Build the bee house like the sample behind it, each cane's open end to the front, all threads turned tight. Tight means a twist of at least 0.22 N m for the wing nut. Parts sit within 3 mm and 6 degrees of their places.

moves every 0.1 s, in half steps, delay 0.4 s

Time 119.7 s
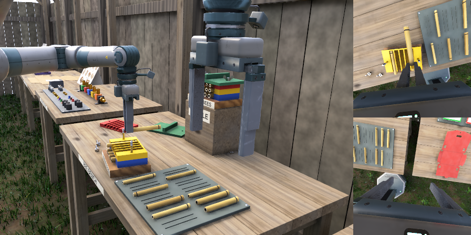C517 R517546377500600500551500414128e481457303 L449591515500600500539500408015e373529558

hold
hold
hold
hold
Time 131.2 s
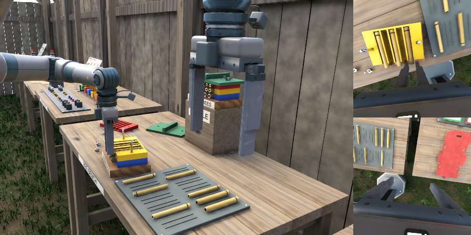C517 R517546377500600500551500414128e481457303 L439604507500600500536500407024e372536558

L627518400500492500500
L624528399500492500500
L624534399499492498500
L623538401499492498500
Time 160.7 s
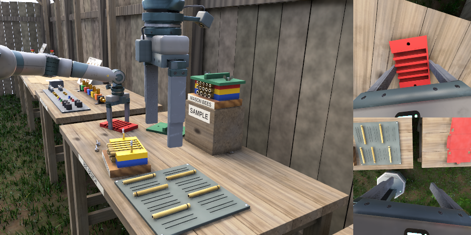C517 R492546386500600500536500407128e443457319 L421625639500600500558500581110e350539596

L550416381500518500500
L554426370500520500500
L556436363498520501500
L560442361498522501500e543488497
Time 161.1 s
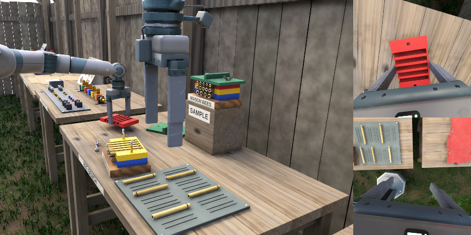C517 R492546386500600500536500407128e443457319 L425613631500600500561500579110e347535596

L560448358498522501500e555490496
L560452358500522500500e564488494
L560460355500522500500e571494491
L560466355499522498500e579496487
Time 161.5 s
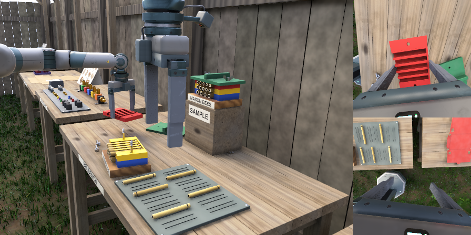C517 R492546386500600500535500407128e443457319 L434601611500600500569500572110e350532596

L560474355497522500500e586496484
L560480355497522500500
L562486354498522501500
L562490354500522500500
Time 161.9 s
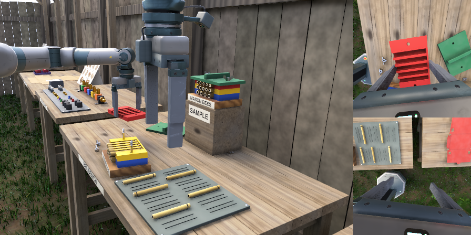C517 R492546386500600500536500407128e443457319 L443594589500600501578500563110e360531595

L561494352500522500500
L559498354500522500500
L557498361499522498500
L552498374499520498500
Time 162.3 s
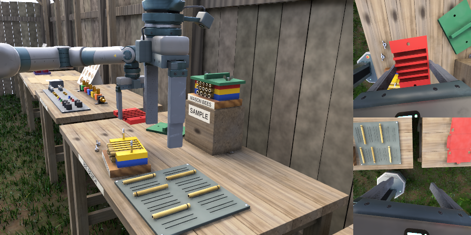C517 R492546386500600500535500407128e443457319 L454591566500600500585500553110e375531592

L542498400499516498500
L530496427499512498500
L515496458
hold
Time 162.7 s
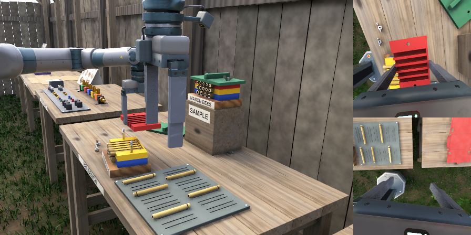C517 R492546386500600500536500407128e443457319 L463591543500600500591500542110e392532584

hold
hold
hold
hold
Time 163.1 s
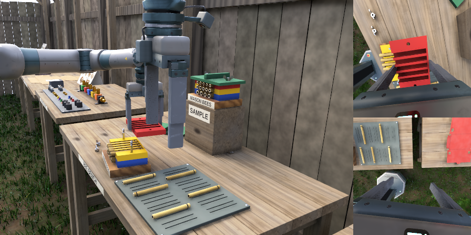C517 R492546385500600500536500407128e443457319 L468591531500600500593500536110e399533580

hold
hold
L497498502
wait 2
L498498501
hold
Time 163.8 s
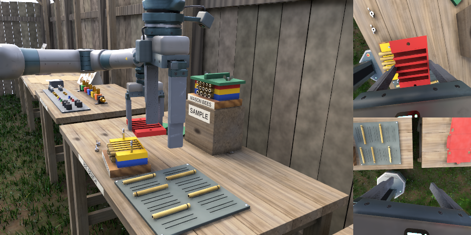C517 R492546386500600500535500407128e443457319 L468591531500600500593500536110e399533580

hold
L485498494
L466498486
L438500475
L418500465e469500516
Re506496505 L415500465e471498518
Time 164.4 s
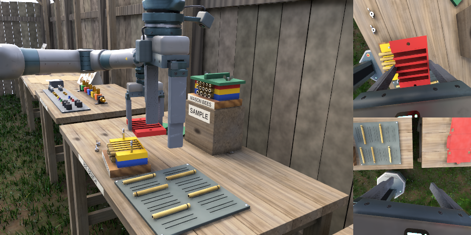C517 R492546386500600500536500407128e443457319 L468591531500600500593500536110e399533580

L428498469
L453500481500500503500
L475500491
L489510496
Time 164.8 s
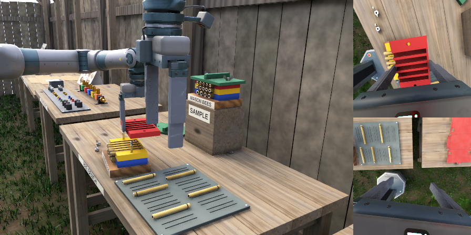C517 R492546386500600500536500407128e443456319 L459591527501600500593499536110e394533583

L496522498
L497530500
L497532500
L497522500
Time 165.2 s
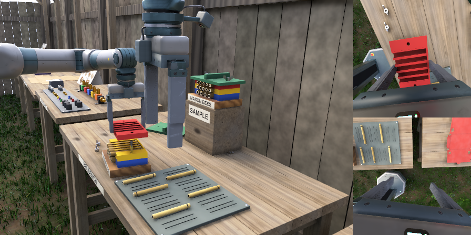C517 R492546386500600500535500407128e443457319 L452592524500600500593500536110e393533584

hold
hold
hold
hold
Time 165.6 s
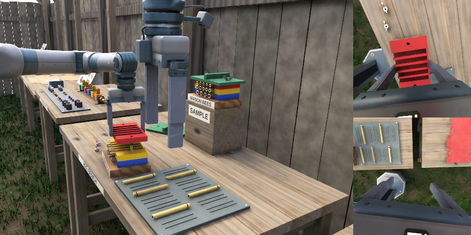C517 R492546386500600500536500407128e443457319 L452597524500600500593500536110e392536584

L498502501
L498508501
L497522500
L499534498
L499542498
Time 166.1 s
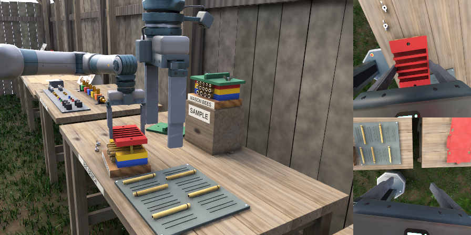C517 R492546386500600500536500407128e443457319 L452598524500600500593500536110e392536584

L499540498
L497526500
L497514500
hold
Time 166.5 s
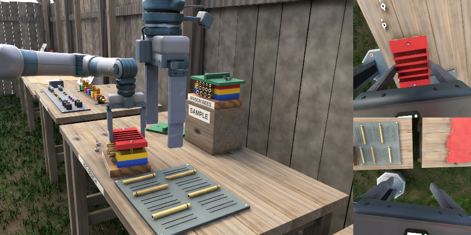C517 R492546386500600500536500407128e443457319 L452602524500600500593500536110e392539584

hold
hold
L498498501
hold
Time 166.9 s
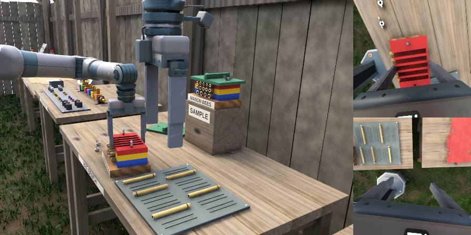C517 R492546385500600500536500407128e443457319 L452606524500600500593500536109e392540584

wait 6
L497498500500500500517
hold
hold
hold
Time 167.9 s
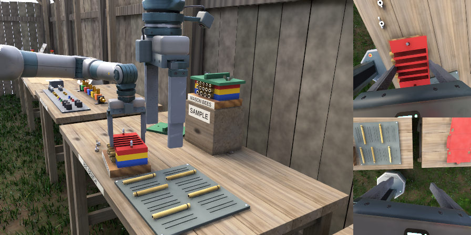C517 R492546386500600500536500407128e443457319 L452606524500600500593500536109e392540584

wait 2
L499488498
L499472496500504500500
L506440485499514498500
L514416469500528500460
R497498500 L530412437500556500460
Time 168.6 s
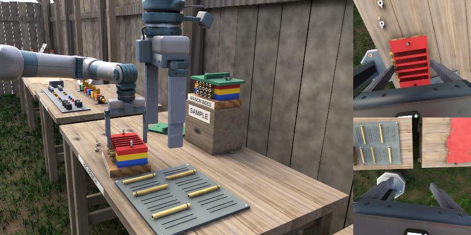C517 R492546386500600500536500407128e443457319 L452605524500600500593500536126e392540584

L544426406500582500460
L548446382500602500460
L544462370500612500460
L523472366500616500481
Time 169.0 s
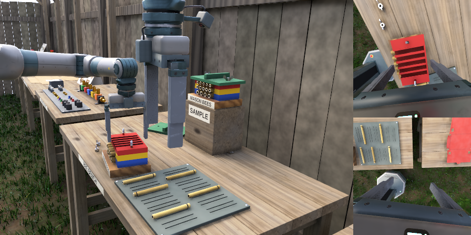C517 R492546386500600500535500407128e443457319 L453596521500600500596500527100e396535582

L499482364500618500500
L468496366499614498500e574498426
L446514375499606498500e562506432
L451558409499578498500
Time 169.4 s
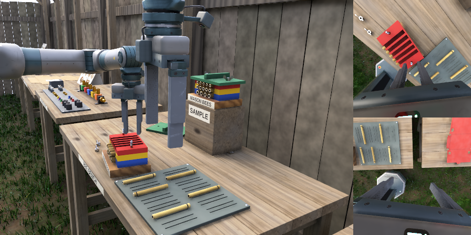C517 R492546386500600500535500407128e443457319 L461588503500600500596500473028e414531569

L467602450500546500500
L484628482
L492630496
L496606501
